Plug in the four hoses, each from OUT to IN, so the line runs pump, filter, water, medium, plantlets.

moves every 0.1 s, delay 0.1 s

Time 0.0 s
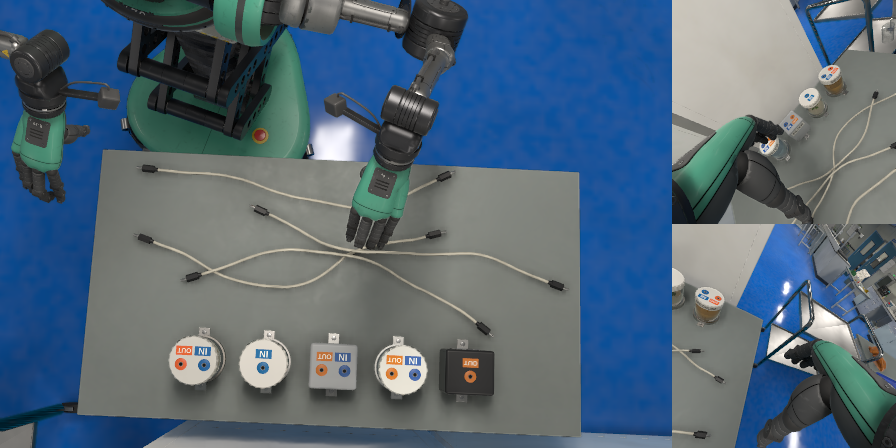C582 R395785315500600499466499406096t515488623i521606624m504606625r487607622l472604602e326751374 L513783298500600499534501594096t515512623i521394624m504394625r487393622l472396602e545794377

hold
R500496501e500506496 L500496501e498503494
R501488501e502513491 L500489501e496502489
R501479501499500500500e505514488 L499480501499500501500e494497485
R500475501e507511489 L499475500e493491484
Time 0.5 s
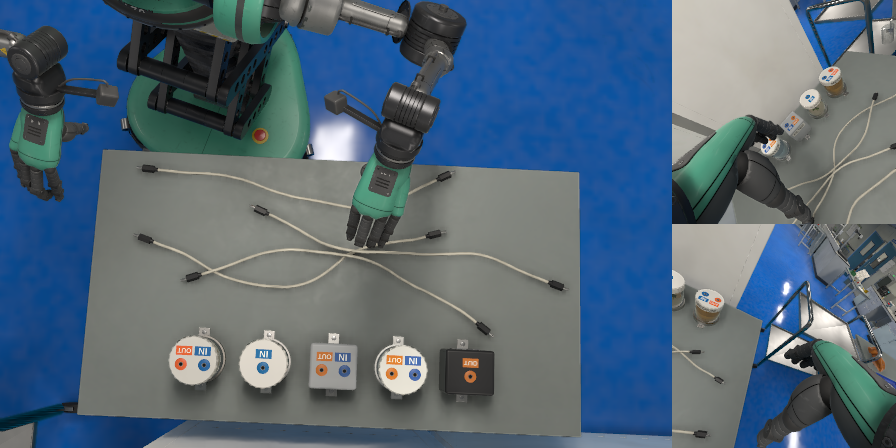C582 R395780315500600499466499406096t515488623i521606624m504606625r487607622l472604602e327755371 L513778299499600499534501594096t515512623i521394624m504394625r487393622l472396602e543794373

R500476501e509508492 L499476500e493488486
R499482500e509508493 L499481499e493488489
R499491498e509514493 L499490498501501499500e492495490
R500499498501500500500e508517494 L499498498e493503490
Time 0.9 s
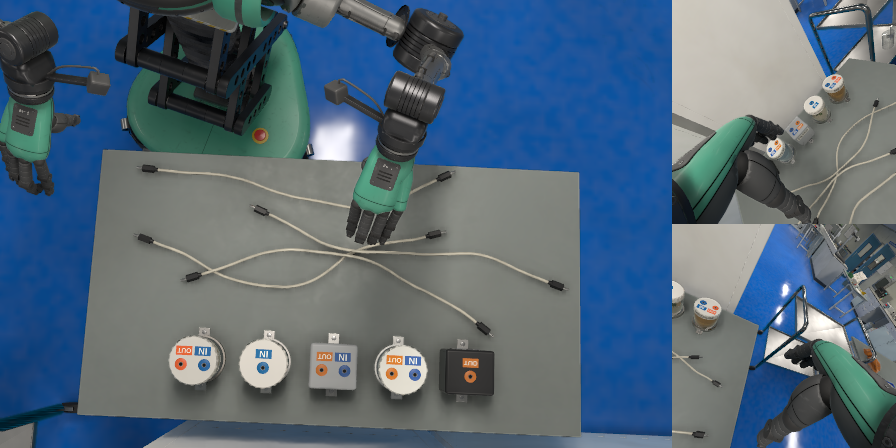C582 R395771316500600499466499406096t515488623i521606624m504606625r487607622l472604602e331759368 L514770299500600499534501594096t515512623i521394624m504394625r487393622l472396602e540790368

Re504512496
hold
R500498500
hold
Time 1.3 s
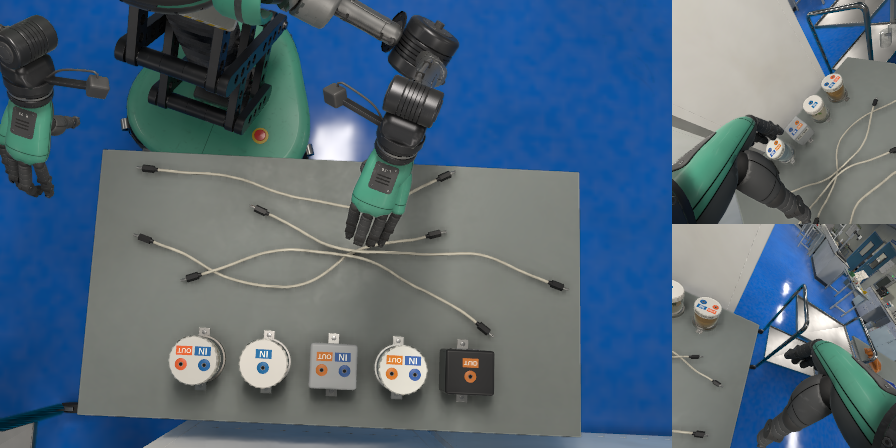C582 R395772315500600499466499406096t515488623i521606624m504606625r487607622l472604602e332762367 L513771298500600500534500594096t515512623i521394624m504394625r487393622l472396602e539791366

B500501501
B499505502
B498510504
B497517507
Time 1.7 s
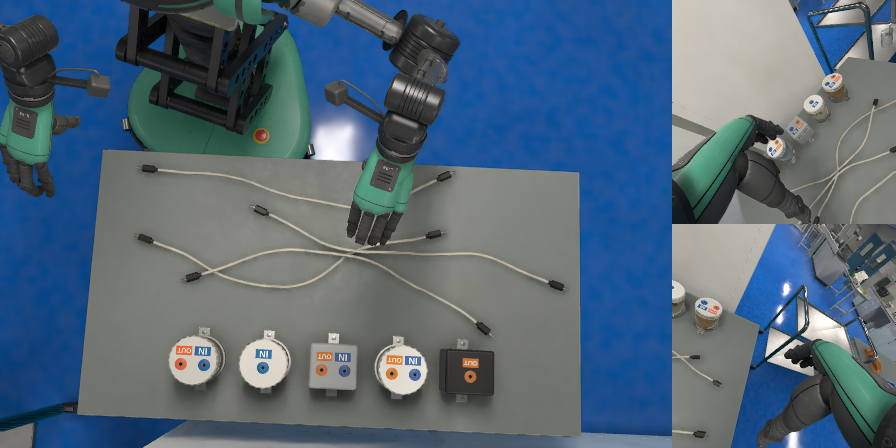C582 R396772315500600499466499406096t515488623i521606624m504606625r487607622l472604602e334762366 L515770299500600500534500594096t515512623i521394624m504394625r487393622l472396602e542791367

L503500500 B497522510
B496528512
B495533514
B493537516
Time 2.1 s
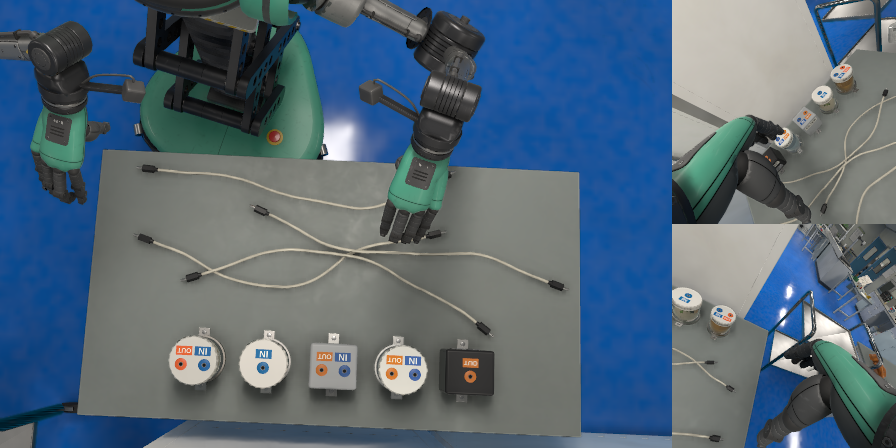C582 R412772312500600499470499405096t515488623i521606624m504606625r487607622l472604602e347762361 L531770300500600500530500595096t515512623i521394624m504394625r487393622l472396602e555790369

B493540518
B492544519
L501500501 B492548520
B491550521
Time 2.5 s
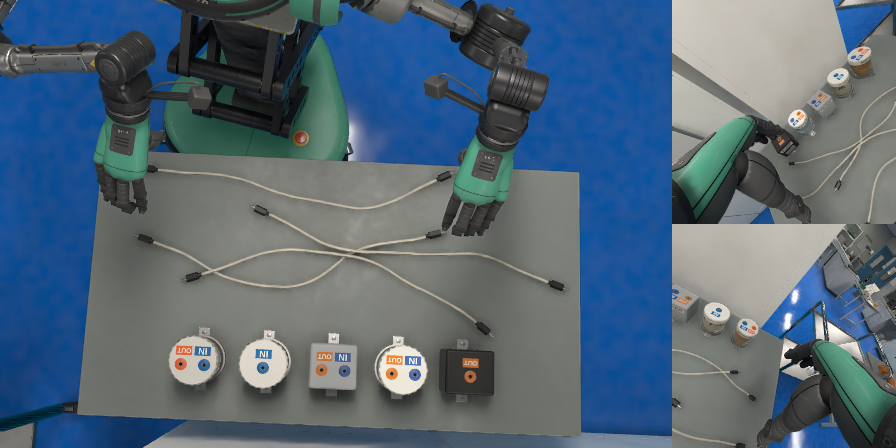C582 R437772308500600499475499403096t515488623i521606624m504606625r487607622l472604602e369762354 L556770303500600500525500597096t515512623i521394624m504394625r487393622l472396602e576790373

B491551523
B491551523
B492552523
B491551522
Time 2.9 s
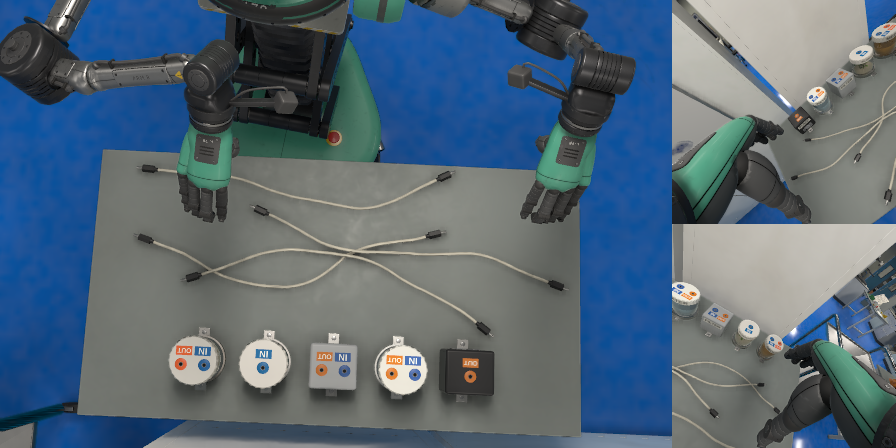C582 R466772306500600499482499402096t515488623i521606624m504606625r487607622l472604602e396762346 L586770309500600500518500598096t515512623i521394624m504394625r487393622l472396602e601791380

B491550522
B492548521
B493546520
B493543518
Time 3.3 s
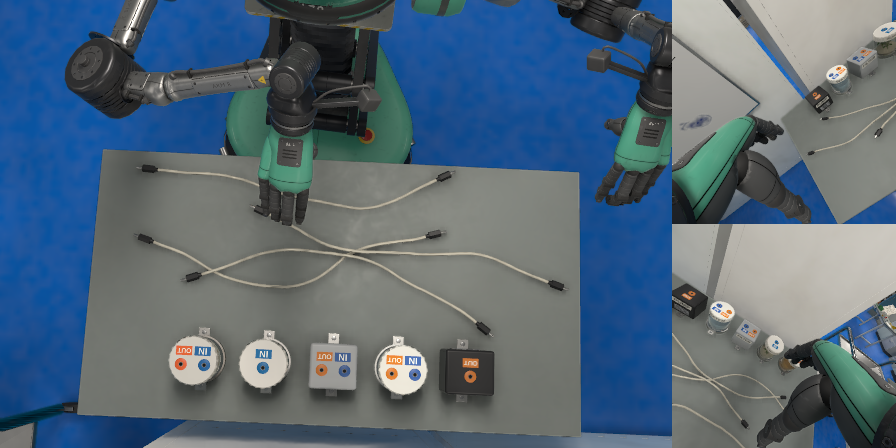C582 R495772305500600499488499401096t515488623i521606624m504606625r487607622l472604602e421762341 L614770316500600500512500599096t515512623i521394624m504394625r487393622l472396602e624791388

B493539517
B494534515
B495529513
B496525511
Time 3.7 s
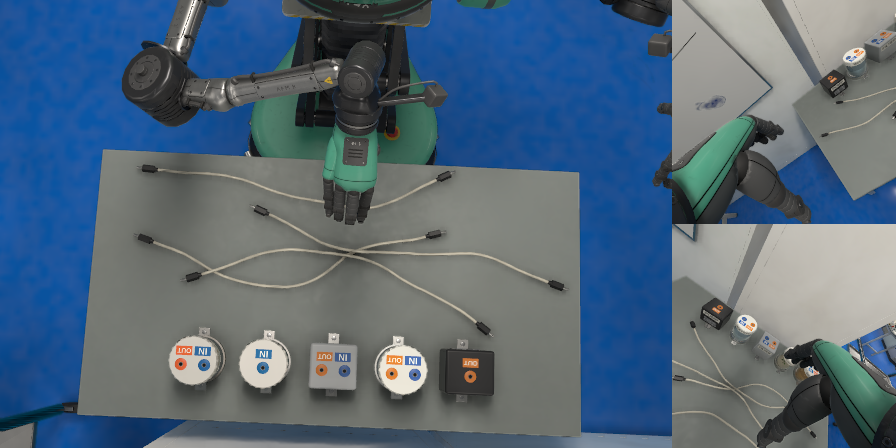C582 R515772306500600499493499400096t515488623i521606624m504606625r487607622l472604602e440762339 L634771322500600500507501600096t515512623i521394624m504394625r487393622l472396602e640791394

B497519508
B498513506
B499507503
hold
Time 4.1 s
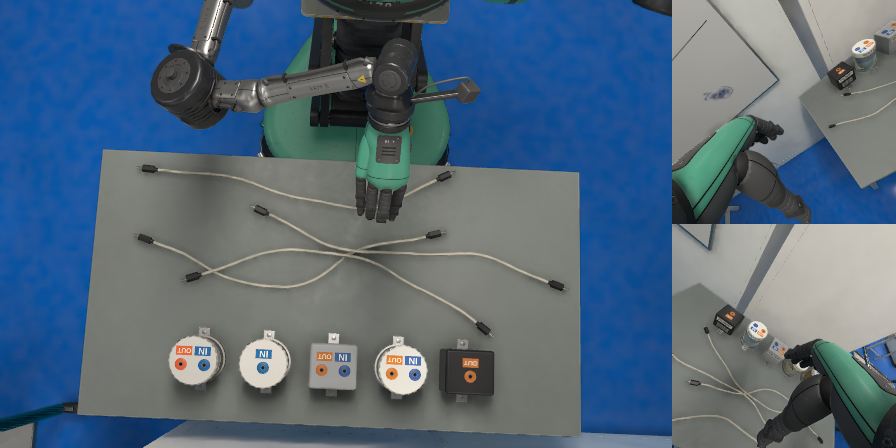C582 R523772307500600499494499400096t515488623i521606624m504606625r487607622l472604602e448762338 L642771325500600500506500600096t515512623i521394624m504394625r487393622l472396602e647791397

hold
hold
hold
hold
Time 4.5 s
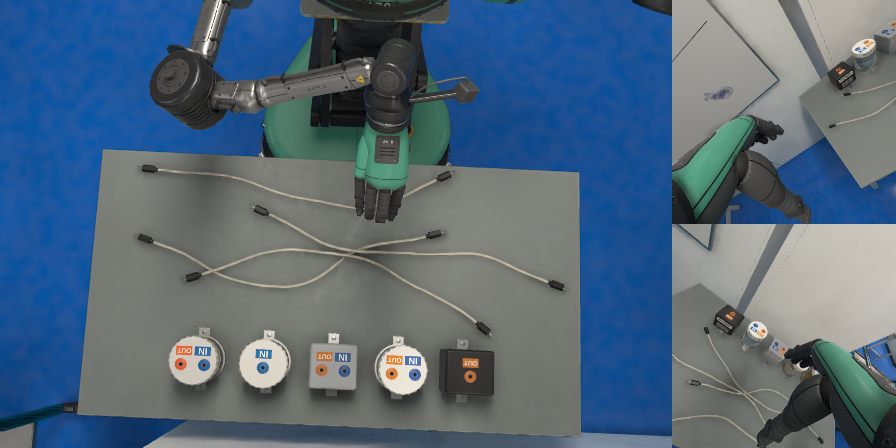C582 R522772306500600499494499400096t515488623i521606624m504606625r487607622l472604602e447762338 L641770324500600500506500600096t515512623i521394624m504394625r487393622l472396602e646791397

hold
Li499500500m500505500r500501500
Li497500500m500529496r500518501l500505503
Li496500500m501553477r501548490l503533506
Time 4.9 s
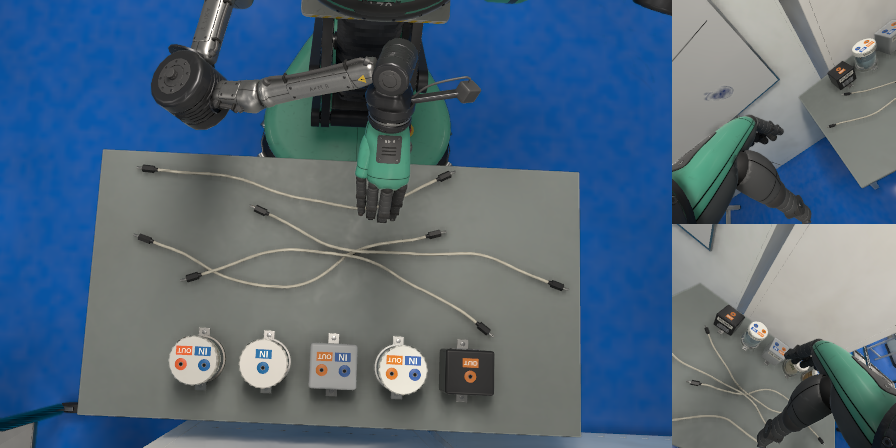C582 R523772307500600499494499400096t515488623i521606624m504606625r487607622l472604602e447762338 L641770325500600500506500600096t515512623i520394624m504405625r487399622l472397603e646791397

Li496500500m502551460r502561461l507560489
Li497500500m502529457r502541450l506555459
Lm501509473r501515460l502527455
Lm500501490r501502482l501504472
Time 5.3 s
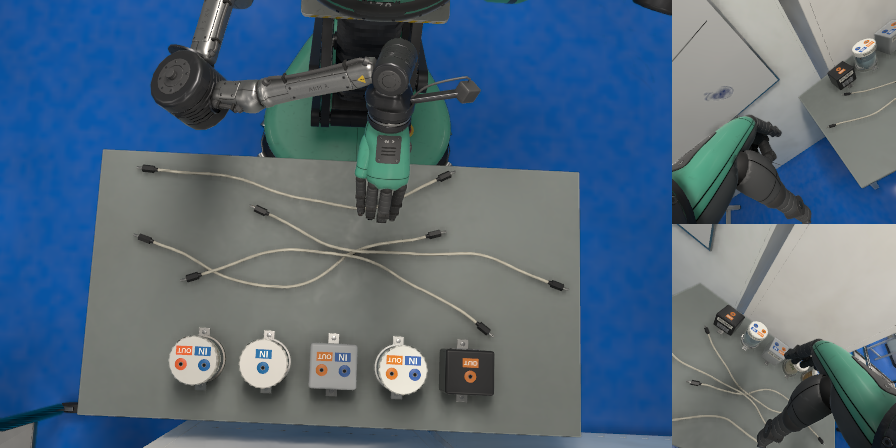C582 R523772307500600499494499400096t515488623i521606624m504606625r487607622l472604602e447762338 L641770325500600500506500600071t515512623i516395624m506456577r490459573l478463570e646791397

Lm500500497l501499493
Lr500500498l501500498
Ri499500500m500495500r500499500 Ll501500498
Ri497500500m500471496r500482501l500495503
Ri496500500m501447477r501452490l503467506 Ll500500499
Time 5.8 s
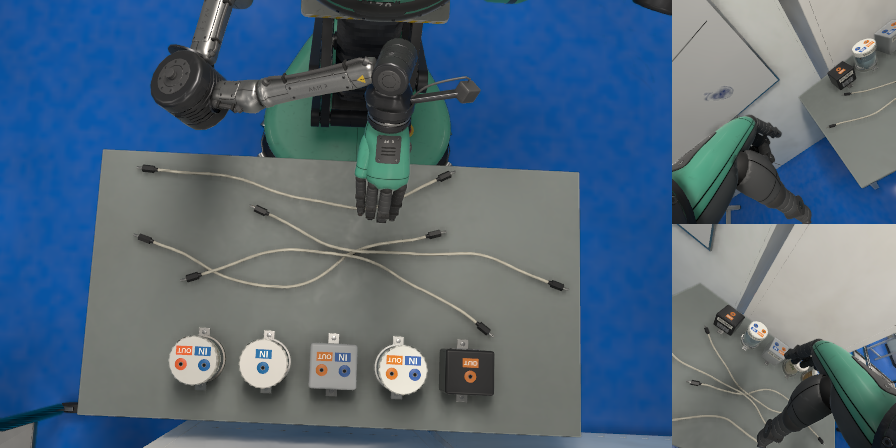C582 R523772307500600499494499400096t515488623i520606624m504602625r487605622l472604602e447762338 L641770324500600500506500600071t515512623i515396624m506456575r490460567l479462561e646791397

Ri495500500m502449460r502439461l507440489 Ll500499499
Rm502471457r502459450l507445459
Rm501491473r501485464l502474455
Rm500499490r501498482l501496474
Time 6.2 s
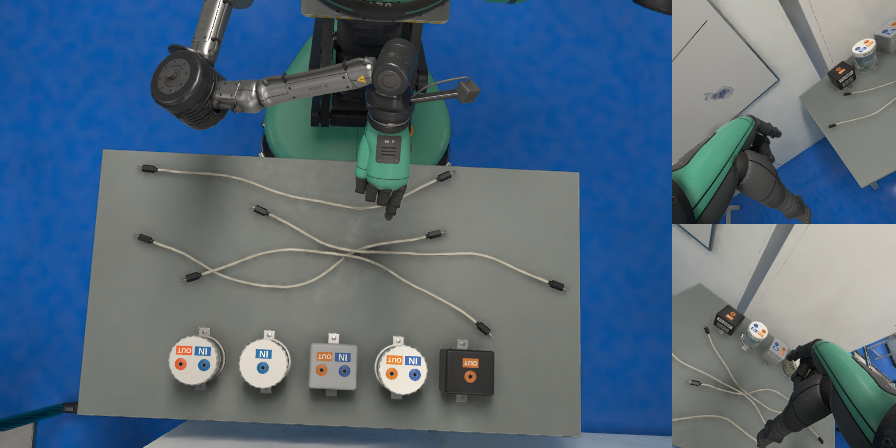C582 R523772307500600499494499400072t515488623i515605624m506544580r489541578l479538578e447762338 L641770325500600500506500600071t515512623i515396624m506456575r490460566l479461560e646791397

Rm500500497l500501491
Rr500500495l501500496
Rr500500498l501500498
Rl500500499
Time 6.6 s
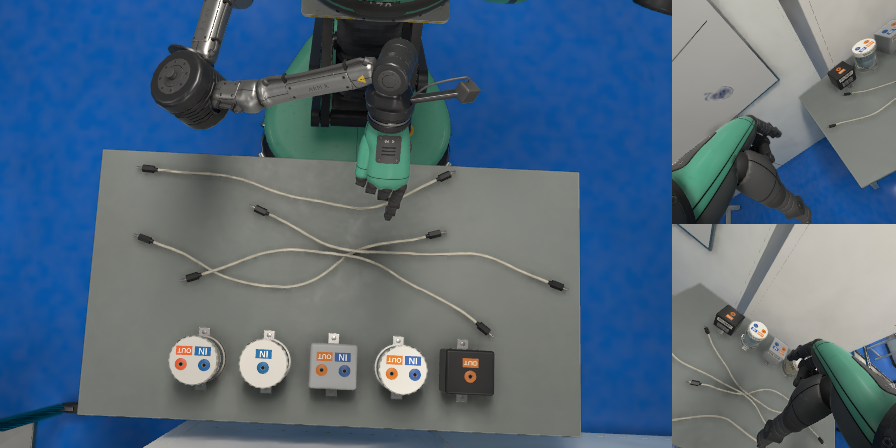C582 R523772307500600499494499400072t515488623i515605624m506544575r490540566l478539560e447762338 L641770325500600500506500600071t515512623i515396624m506456575r490460566l479461560e646791397

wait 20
Le499503496
Le497505492
Le496507489
R497502499t500505502i500489502 L497501498t500495501i500505501
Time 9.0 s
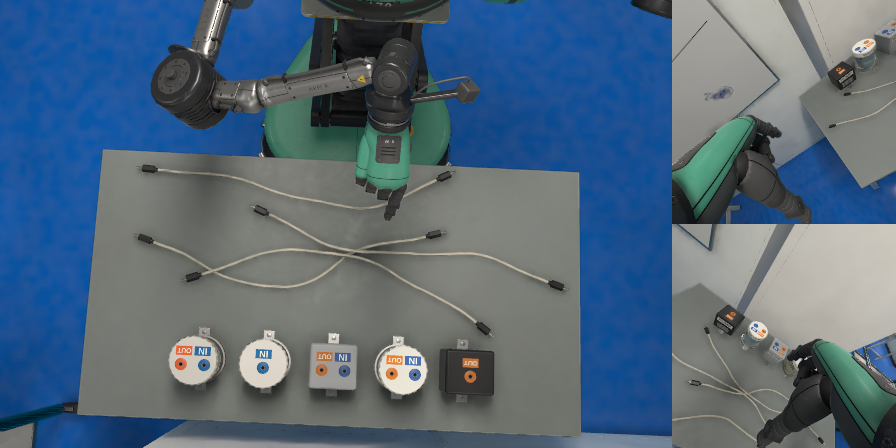C582 R523772307500600499494499400072t515488623i515605624m506544575r490540566l478539560e447762338 L641770325500600500506500600071t515512623i515396624m506456575r490460566l479461560e645792394

R492507498500499502500t500511502i500483500e488495504 L494507494500501499500t500489501i500511501e500502503
R484512496500499503500t500511501i500485496e478489508 L488513489499503497500t500488501i500512500e501501510
R474518494499499505500t500510499i500489488e470488512 L481520483498504495500t500489499i500508498e500503510
R467525492499498506500t500509495i501489484e465491516 L475526478497504494500t500490494i500508490e499506507
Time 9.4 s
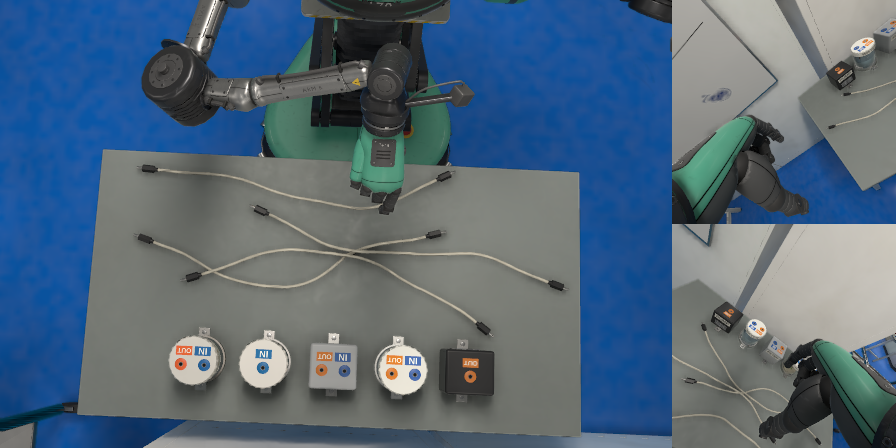C582 R518776305497600499495499400051t515499625i515587622m506544575r490540566l478539560e439759341 L638774321503600499508501600052t515500624i515409625m506456575r490460566l479461560e645793396

R462529490500497507500t500510489i502490488e465499517 L471530473497505493500t500488486i500511483
R459531489500497507500t500512484i501490495 L470534471497506492500t501489484i501510485
R458532488499497507500t501510487i501491499 L470534470496506492500t501491488i501510492
R458532489499497508500t501511493i500495500 L469535470496506492500t501489495i501510498e499501495
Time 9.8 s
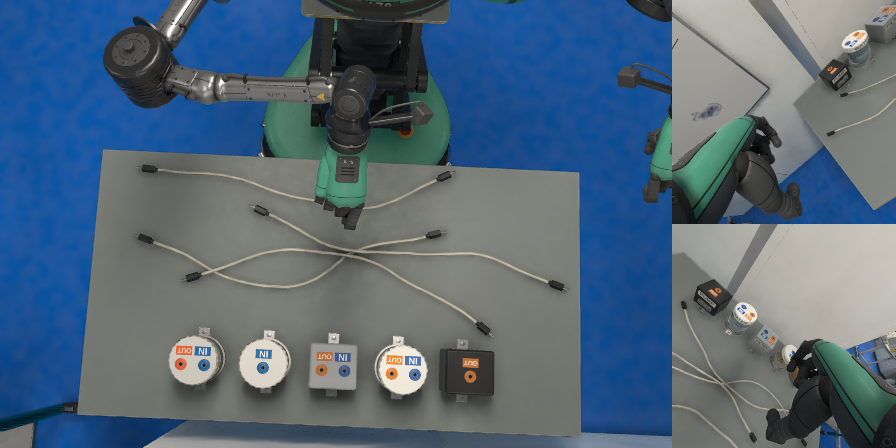C582 R501788301487599498500498400029t516514611i517573608m506544575r490540566l478539560e425761349 L626788309514599495516503599030t516485609i516423608m506456575r490460566l479461560e645794398

R459532490499498508500t501510498i500497500 L468534470496506492500i501505500e502494493
R461530490499498508500t500501499i501496499l501500499 L470531471496506493500t500497500i500504500
R464528490499497507500t500506498i502489496m500500497r500501498l501501498 L472529474496506494500i500502500
R466527490500497506500t500500499i500499500m500499500r500501500l501500500 L474528475496505494500t500500499e503483485
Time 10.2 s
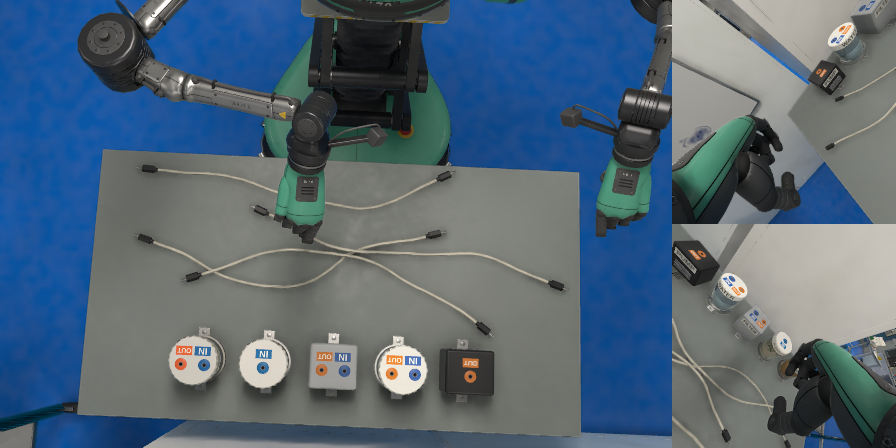C582 R483802296475597496504497400018t517522607i518567607m506544574r490540566l479539560e415767357 L614802297524596489525505597018t517477607i517431608m506456574r490460566l479461560e647787393

R465528490499498507500t500503500i499503501m500500501 L474530474496506493500t500497500e494506476
R462530490499498508500i499505502r500500501l500500501 L473532471496506493500t500496499i501505498m500500499r500500499l500500499e484529471
R462533489499497509500 L471534469496507492500t500498500i500501500m500501500l500501500e477538469
R462534488499497509500 L471535468495508491500t501495498i501505498m500500499r500500499l500500499
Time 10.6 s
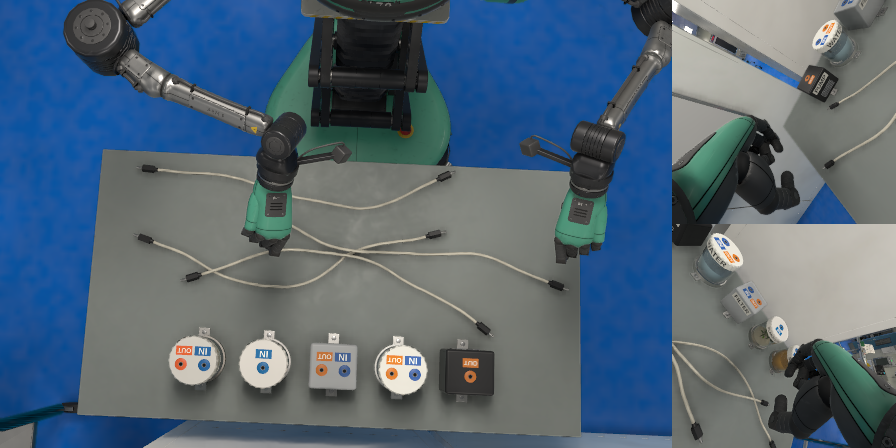C582 R468814292465593494508497400015t517526606i517567608m506544574r490540566l479539560e408770364 L603816285532593482533506594014t517474606i518434607m506456574r490460566l479461559e642795382

R463537488499496510500 L472536468495508490500t501500501i500498501m500500501r500500501l500500501
R464537487498496511500 L473536468495508489500t500501501r500500501
R466539486498496512500 L475537468495508489500
R467540486498496512500 L477538467495509488500l501500500
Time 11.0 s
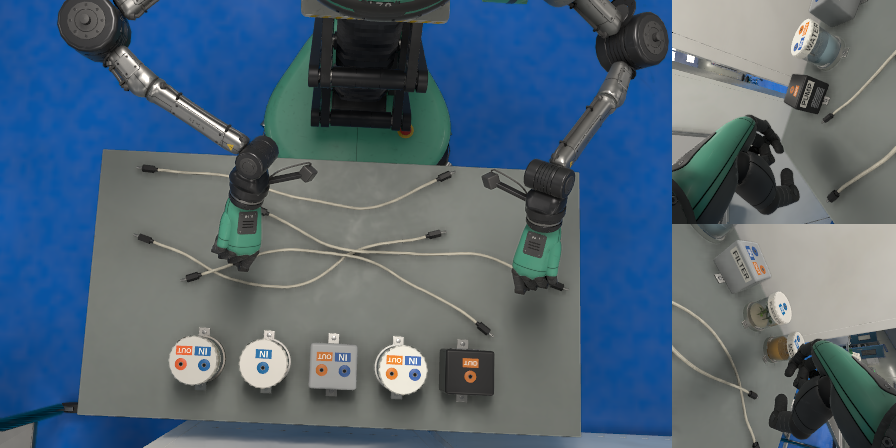C582 R451830286451587491514497401014t517526606i517567608m506544575r490540566l479539560e406775369 L592831272543586473545506589013t517473606i518433608m506457575r490460566l478461560e630807372

R468541486498495513500 L479539467494509488500
R470542486498495513500 L479538467494509488500
R473540486499495513500 L481536469495509489500
R475535487499496512500 L483532472495508490500
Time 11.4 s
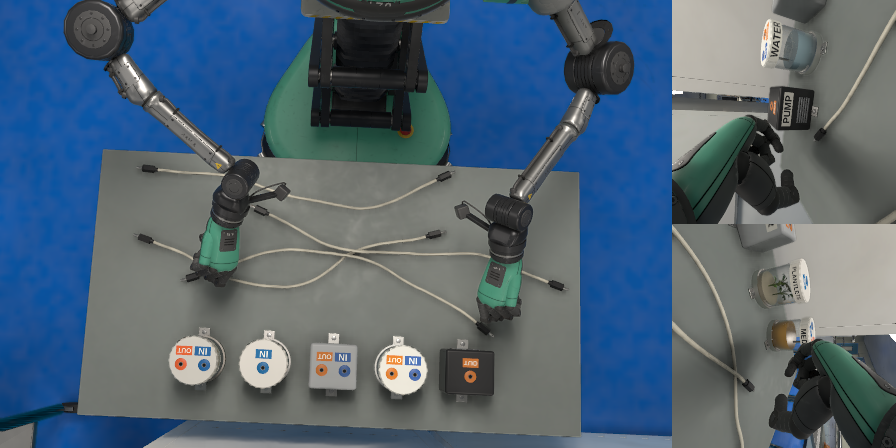C582 R437847280437576485521499402014t517526606i517567608m506544575r490540566l479539560e407781368 L584847257553576461557503582014t517474607i518433608m506457575r490460567l479461560e618814364

R482525490498497508500e506507494 L488523479496506492500
R489516494498498505500 L492515487497504495500
R495506497 L497506494498502498500
R499502500500499501500
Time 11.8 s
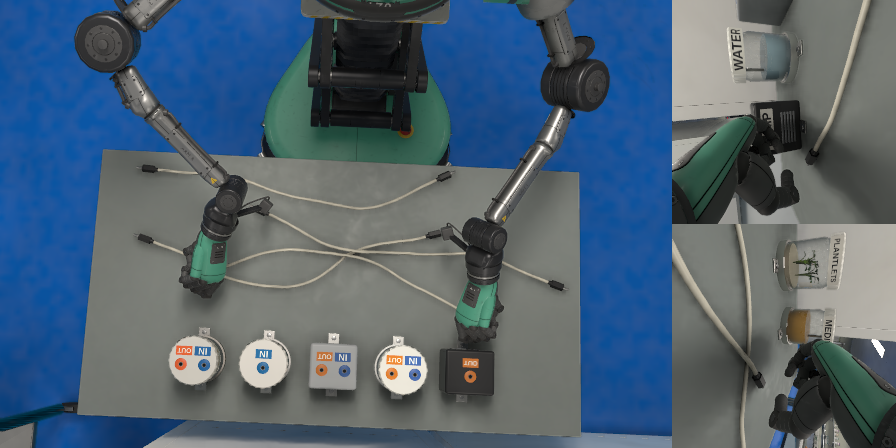C582 R430857276429568482525500403014t517526606i517567608m506544575r490540566l479539560e409784367 L579856249557568454563500578014t517474607i518432608m506457575r490460567l479461560e612816361

hold
R500500501500500500500
R500500500
R501503500 L500503500
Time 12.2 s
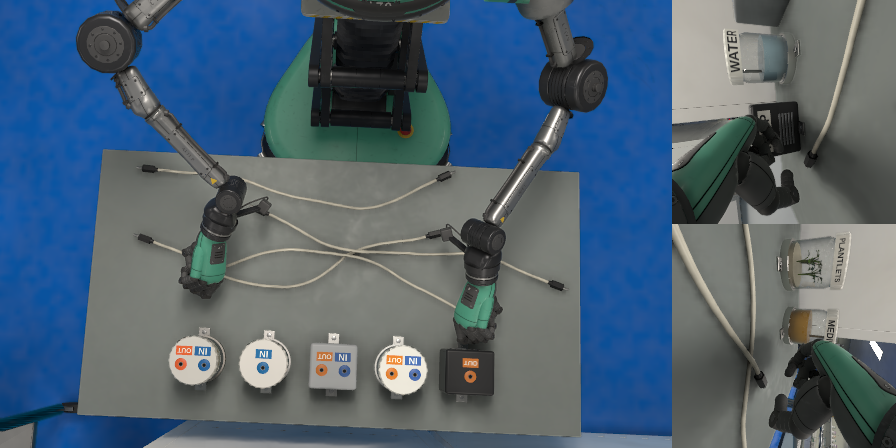C582 R430857276429568481525500403014t517526606i517567608m506544575r490540566l479539560e409784367 L579856249556568453563501577014t517474607i518432608m506457575r490460567l479461560e612816361

R501507500 L501508500
R501513499 L501515501501500500500
R501518499499499500500 L502520502
R501517499 L501519502
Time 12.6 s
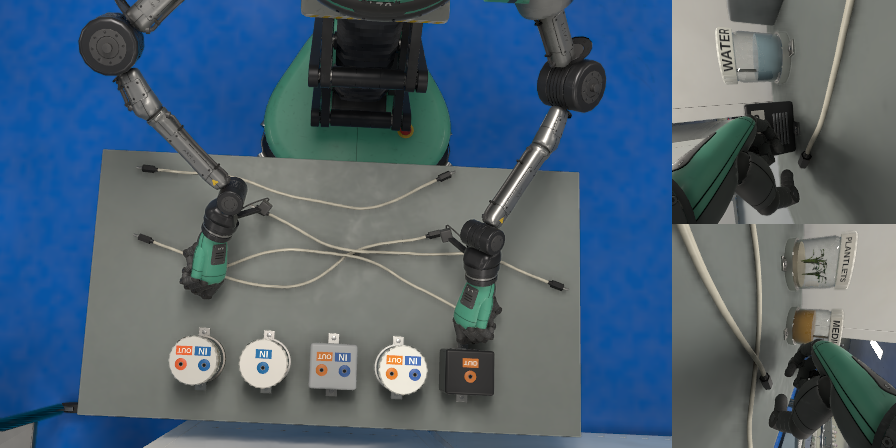C582 R430861275429568481525500403014t517526606i517567608m506544575r490540566l479539560e411786366 L580861249556569454563500577014t517474607i518432608m506457575r490460567l479461560e611818362

R500513500 L501514501
R501509500 L500510500
R501508501 L500508500
L500505500
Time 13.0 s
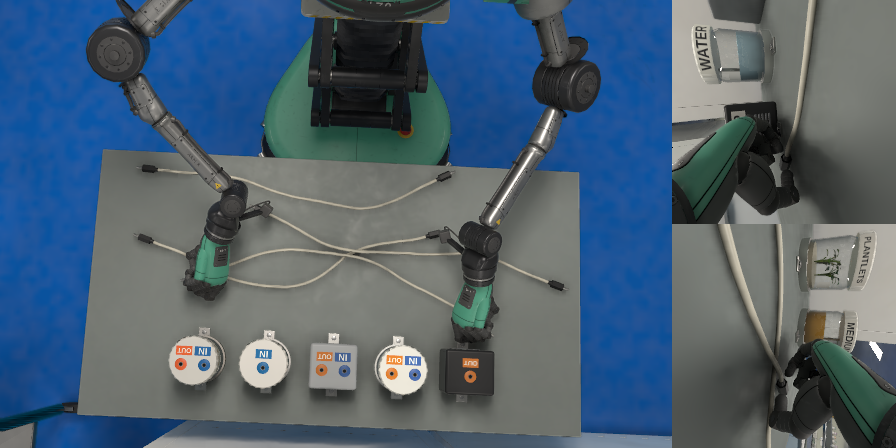C582 R430866275429567480526499403015t516526606i517567608m506544575r490540566l479539560e412789365 L580867250557568454563500577014t517474607i518432608m506457575r490460567l479461560e609819362

Rt501500500
hold
Rt502500501 Lt501500500
R499502500t503500501
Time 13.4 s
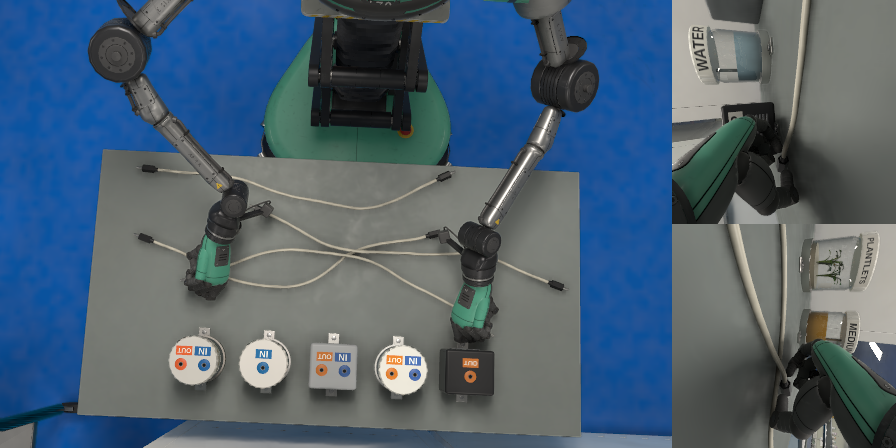C582 R430867275429568480526499403014t516526606i517567608m506544575r490540566l479539560e412789365 L580867250556568454563500577014t517473606i517432608m506457575r490460567l479461560e609819362

Li499500500
R499501500 L501502501
Rt502502500i500498500 L501501501500501500500t501498500i500502500
Rt502505500i501495500 Lt501495500i500505500
Rt501505500
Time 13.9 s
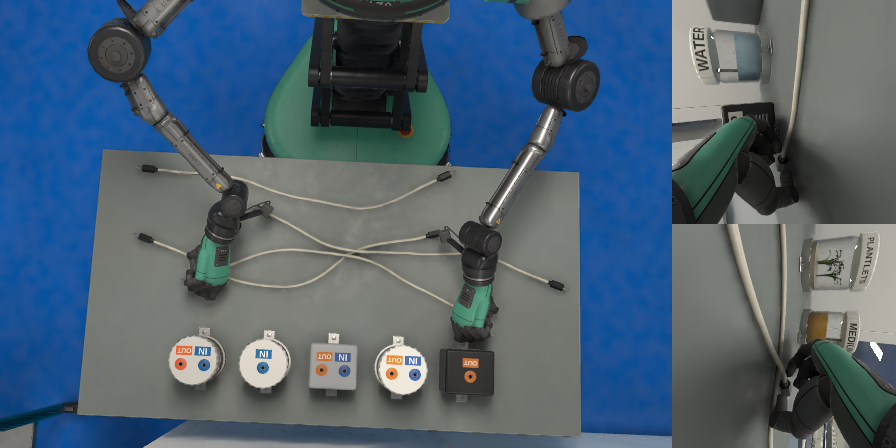C582 R430866275429568480526499403013t516527607i517565608m506544574r490540566l479539560e412789365 L580867250556568453564501577011t517472606i517434608m506457575r490460567l479461560e610819363

Ri500495500 Li501505500
R499502499i500495500 Li501505500
Rt501503499i500495500 Li501505500
Rt502503499i501495500 Lt500498500i500505500
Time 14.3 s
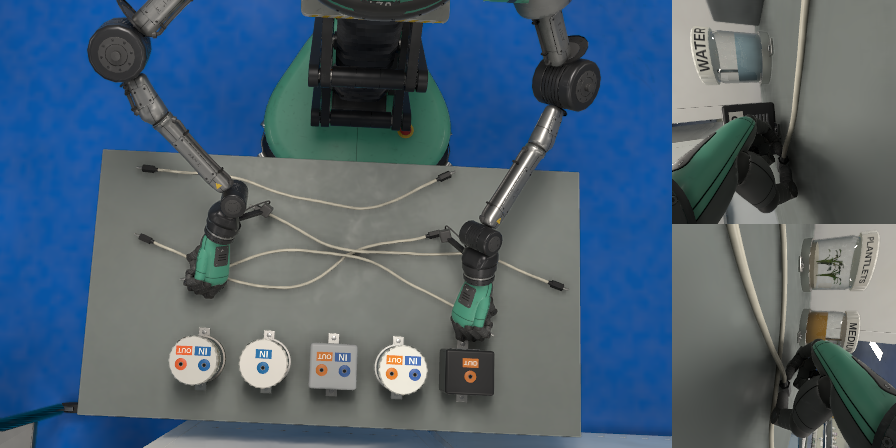C582 R430866275429568480526499403007t516530607i518560608m506544574r490540566l479539560e412789365 L580867250556568453564501577005t517468606i518439608m506457575r490460567l479461560e610819363

Rt502504500i501495500 Lt500497500i500501500
Rt502503498i501496498l500500499 L501502500t501494497i501506496m500500498r500500498l500500499
Rt502513494i502488493m500500497r500500498l500500498 Lt502486492i503514491m500500497r500500497l500500497
Rt503522488i504481487r500500497l500500497 Lt503479487i505521486m500500497r500500497
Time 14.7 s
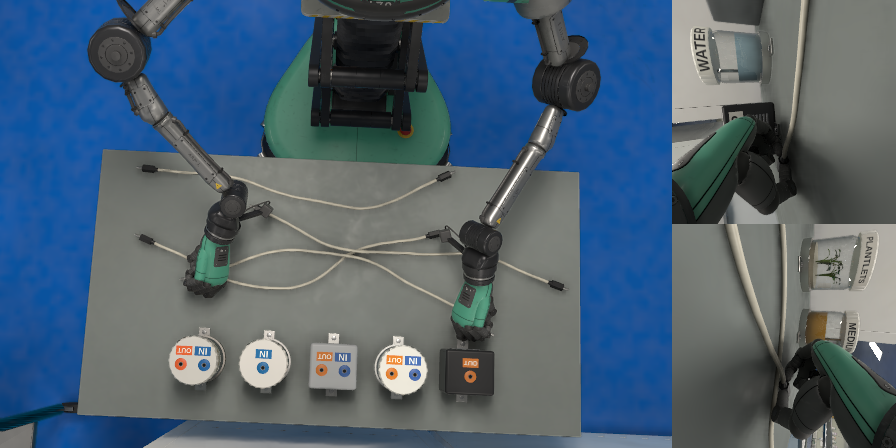C582 R430866275429568480526499404004t517532607i518558607m506544574r490540565l479539559e412789365 L580867250556568453564501577003t517467606i518440607m506457573r490460565l479461559e610819363

Rt504524485i505479485m500500497r500500497 Lm500500497r500500497l501500497
Rm500500497r500500497l501501497 Lt503479488i504520488m500500497r500500497
Ri505479486m500500497r500500497 Lm500500497r500500497l501499498
Rt504524485m500500497r500500497l501501498 Li504520487m500500497r500500497l500500498
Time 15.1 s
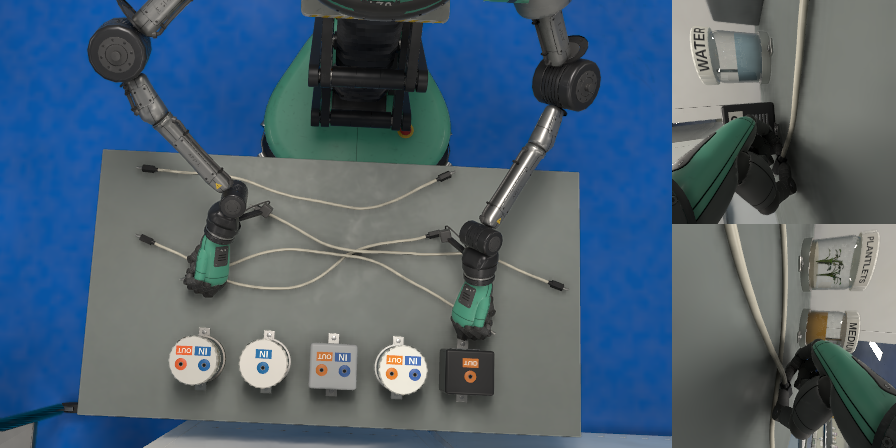C582 R430866275429568480526499404003t516533607i518557608m506544569r490540561l479540555e412789365 L580867250556568453564501577001t518465605i519442607m506456569r490460561l479460555e610819363

Ri505478485m500500497r500500497l500500498 Lm500500497l500500498
Li504520486m500500497r500499497l500500498
Rt504524483m500500497r500501497l500500498
Lm500500497r500499498l500499498
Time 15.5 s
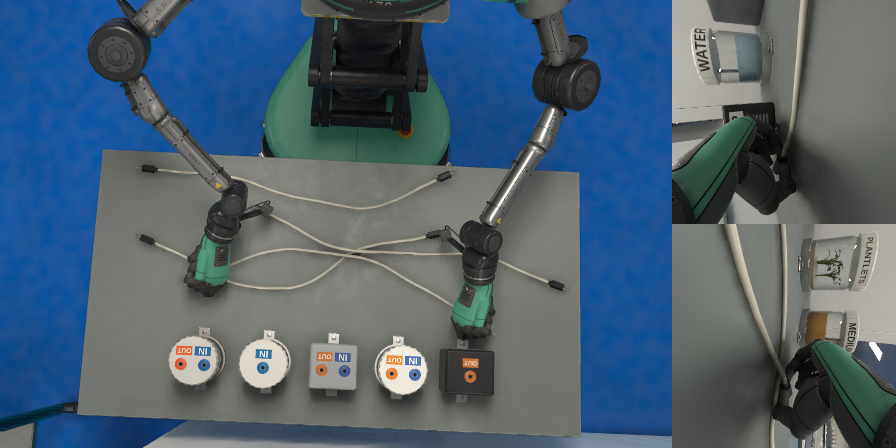C582 R430866275429568480526499404002t516533607i518557608m506544566r490540558l479540553e412789365 L580867250556568453564501577000t518465605i519442607m506456565r490460558l479460553e610819363

Rm500500497l500501498
hold
R500498500500501499500i505477484m500501498r499501499l500501499 L500498500500498502500m500498499r500499499l500499499
R501492500500503497500 L500492500500496504500
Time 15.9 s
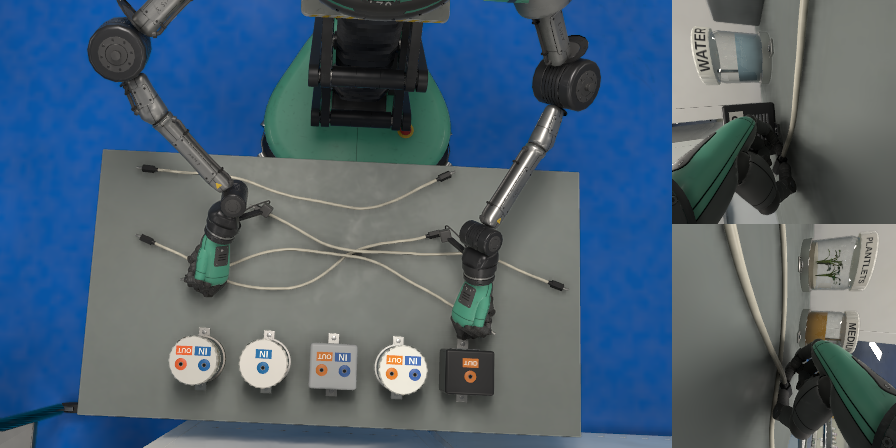C582 R430866275429568480526499403002t516533607i519557608m506544563r490541557l478541551e412789365 L580867250555569453563502577001t518465605i519442608m506456563r490459557l478459551e610819363

R502484499499505493500 L499483500499493507500t502482489i504519487r499498499
R503476499498508489500t504521486i504480486r500502499 L499477501498490511500t501486492i503515490m500500499l500499499
R503473499498510487500t503517490i503484490m500501499l500501499e494488503 L500476500498488513500t500491495i502511493r500499499
R503475498497511486500t502513493i502487493r500501499e495488502 L501479499498487514500t500492496i502510494r500499499
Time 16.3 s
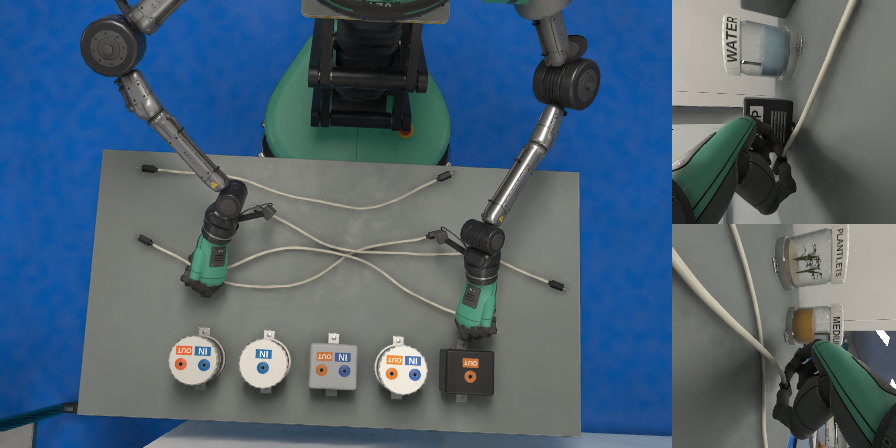C582 R432858275438577486515494401003t517533608i519557609m506545562r490543556l478542551e409785367 L580859250550576459552512585001t518465605i518442608m506455562r490457556l478458550e610819363

R503478497497511486500 L501481498498486514500t500491496i502511494
R503479498498511486500m500500501 L501482498498487514500t501488494i503513492m500500501l501500501
R503479498498511486500 L500481498498487514500t501486492i503515490
R502479498498511486500 L501482499498487514500t502483491i504517489r500500501e496501498
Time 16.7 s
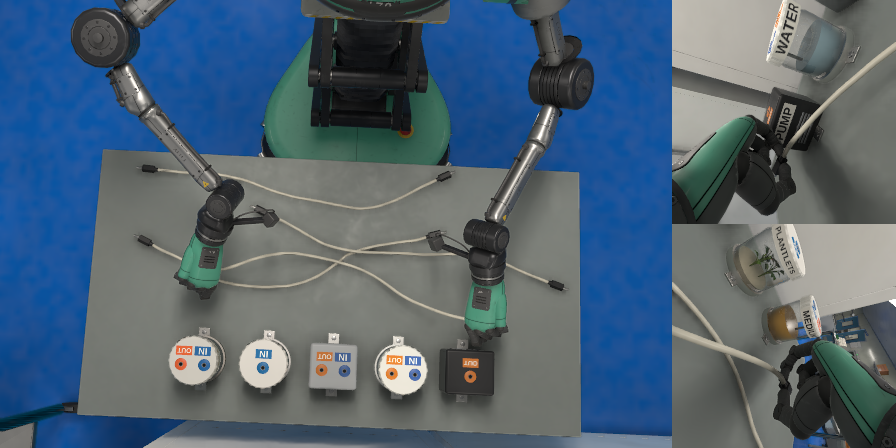C582 R433849274454588491497489401002t515534607i523556609m506546562r490543555l478543550e407782368 L580851250541585465530523592002t518465605i518442608m506455562r490457555l478458550e607821363

R503479498497510486500 L501482499498487513500t502481489i504519487
R503479497497510486500 L501482499498487513500t502480488i504520485
R503479496498511486500t504512494i498488492m500499500r500500501l500499501 L501482499498487514500t503480488
R504480496498511486500 L501482499498487514500
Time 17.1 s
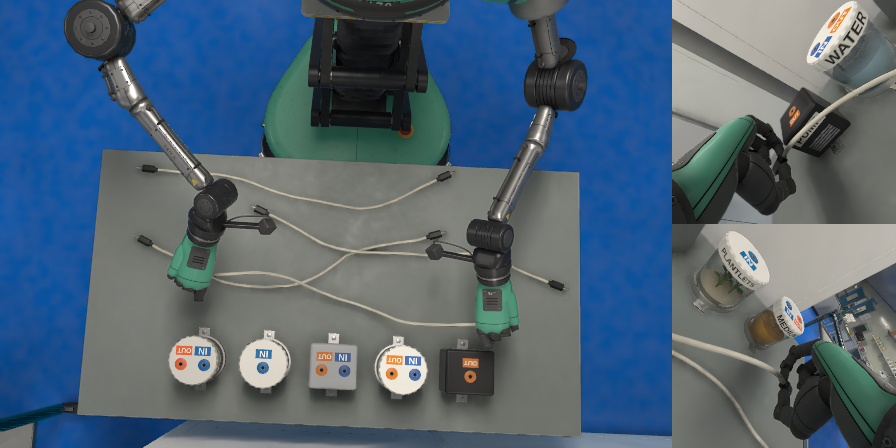C582 R435841273472596493479487403002t515534607i522556609m506546563r490543555l478542550e406780370 L579844249529591469507530595001t518465605i519442608m506455563r490457556l478458551e605822363

R505481495498511486500 L501483498498487514500
R507482494498511486500 L501483498497487513500
R508482492497510486500 L501483498497487513500
R509483491497510486500 L500484497498487514500
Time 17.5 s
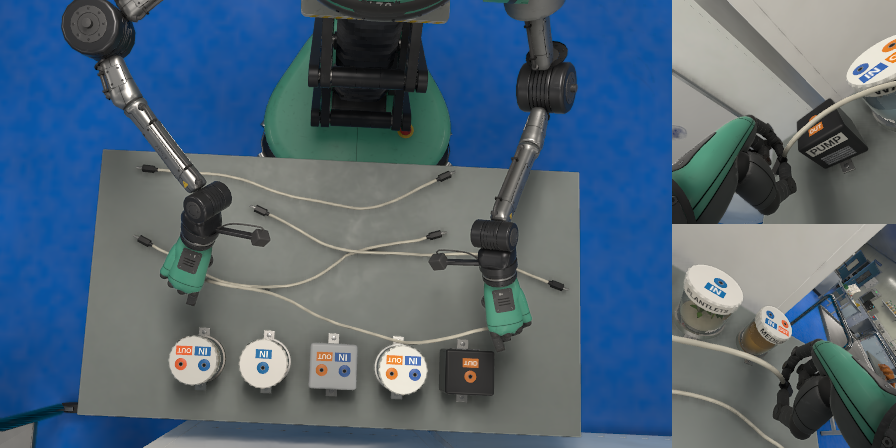C582 R439833271491599492462490408002t516533607i521557609m506545562r490543556l478542551e406779369 L579837249516594470482533593001t518465605i519442608m506455563r490457556l478458551e600823361

R510483489498511486500 L500485497498487514500
R512484487498511486500t505513493l501500500e506496490 L500485497498487514500
R515485484497510486500 L500486496498487514500
R516487482497511486500 L500487496498487513500
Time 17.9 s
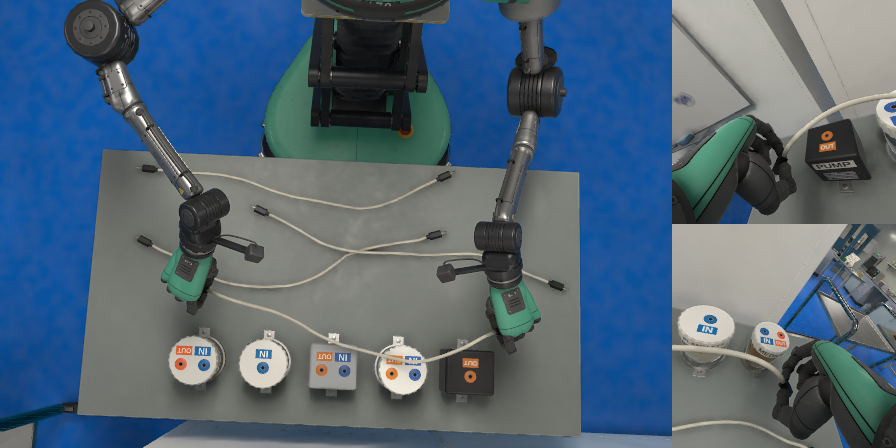C582 R445827265511599489446496416002t518533607i521556609m506545562r490543556l478542551e409778365 L579831247501595469458529586001t518465605i519442608m506455563r490457556l478458551e595823359

R518488480497511485500 L499487496498487513500
R520489478497511486500 L499487495498487514500
R522490476497510486500t502515492i501486491 L499489494498488513500
R524490475496510486500t501514493i500487492r500500499 L498490494498488513500e494494492
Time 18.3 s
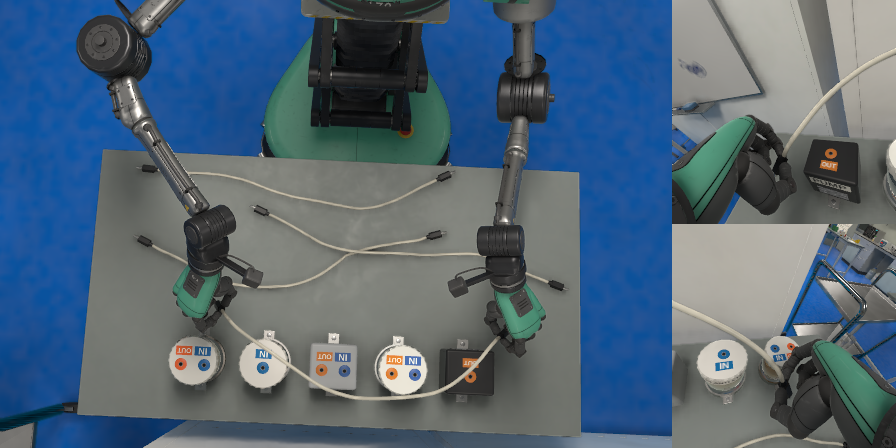C582 R454822255529594482434506425002t519533607i520556608m506545562r490543556l478542551e415779358 L578826245489593465438521575001t518465605i519442608m506455563r490457556l478458551e589822356

R529493475495510487500t502515492i502486491 L498491494498488512500e500492492
R534496475494509488500t501514493i502487492 L499491494498489512500e499493492
R539502476493508489500t501515492 L497493493497489512500e499494493
R543507477491506492500t501514493 L496494492496488513500e500494493
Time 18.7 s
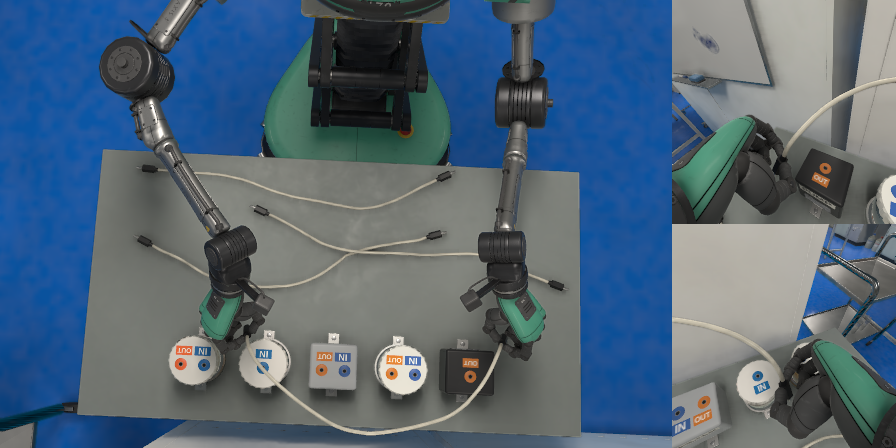C582 R468820244543585470426513434002t519533607i521556609m506545562r490543556l478542551e425782350 L576822242478588459423510563001t518465605i519442608m506455563r490457556l478458551e589819352

R546512480490503496500t501516492i500485490 L496496490495488514500e501494495
R547516483489501499500t502518490i501483488 L494500489494489514500e500496497
R548518484488501500500t502520488i501481486 L492508487491491512500e497501501
R548519485489500500500t503523487i504479485 L489517484487493510500e500505505
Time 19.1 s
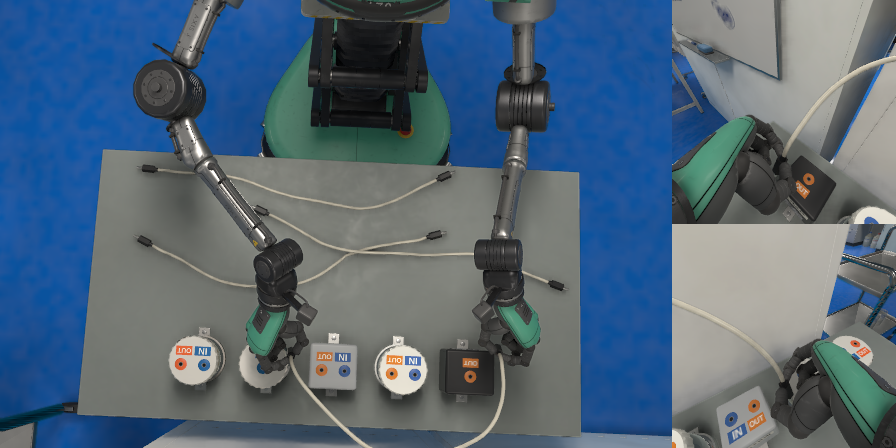C582 R488826235545578456425506435002t519534607i519556608m506545562r490543556l478542551e438787344 L573822236469579446413500549001t519465605i519442607m506455563r490457556l478458551e588817351

R545518486489500501500t503524485i505478483 L488526482484495507500e500507507
R540517487490500501500 L488532481483497504500e499508508
R532513491492500501500 L488530485485500502500e500505505
R521508494494500501500 L491521490489501500500e501503503
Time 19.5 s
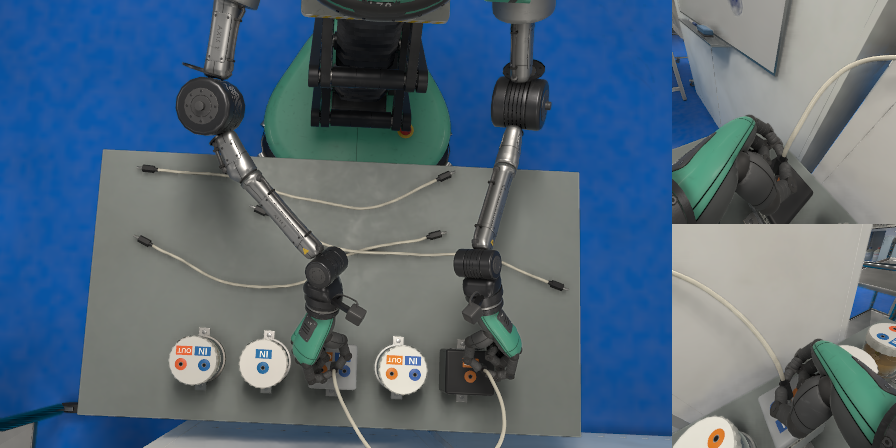C582 R505833229544572446425497434001t520534607i518556608m506545562r490543556l478542551e453791341 L568834228467562429411503545001t519465605i519442607m506455563r490457556l478458551e588820353

R510504497t501521487i505479485 L495510495493500500500e500501501
R503502500499500500500t500517490i504483488m500501499l500501499 L498504499497500500500
Rt500513494i503486492r499501499
Rt499511495i502488493
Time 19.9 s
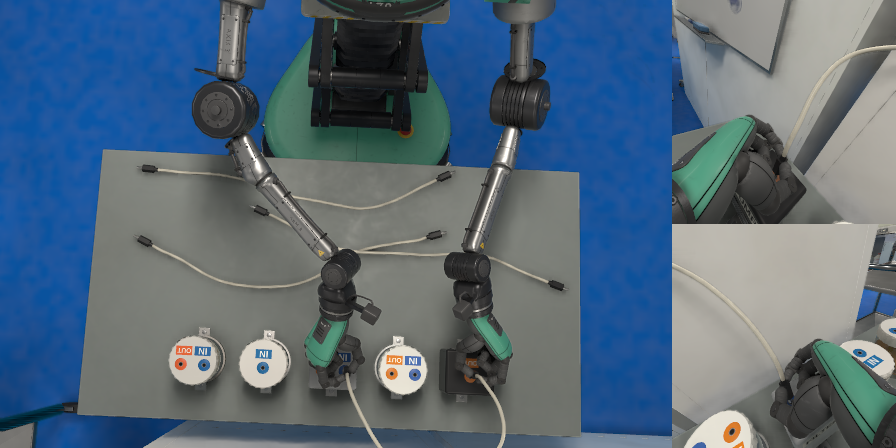C582 R508834228544570444425495434002t520534607i518556609m506546562r490543555l478543550e456792340 L567836226467558426411506545001t519465605i519442607m506455563r490457556l478458551e588820354

R500500500 L500500500
Ri500487492m500499501l500499501
Rt503512494r500499501
hold
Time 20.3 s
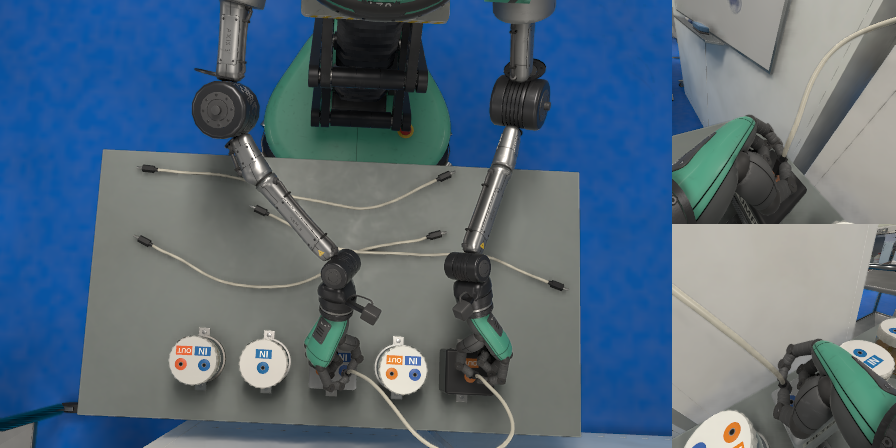C582 R508834228544570444425495434002t516534607i520557609m506545562r489543555l477542551e456792340 L567837226467558426411506545001t519465605i519442607m506455563r490457556l478458551e588820353

hold
hold
hold
hold
